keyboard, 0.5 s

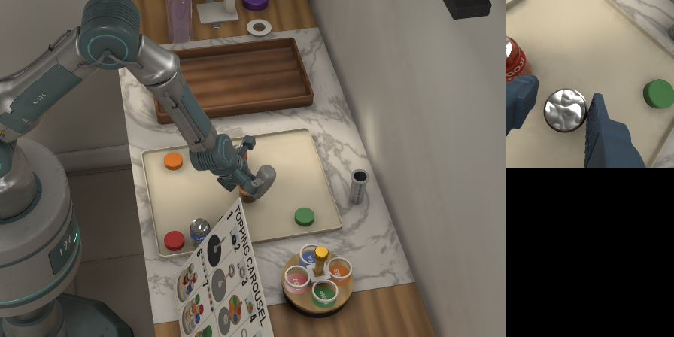R 48 1530 1245, 41 85 32, 63 -1 -78, 57. Base. Camera 1589, 2 76 65, 100 -3 0

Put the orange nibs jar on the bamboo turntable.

> w1 x16
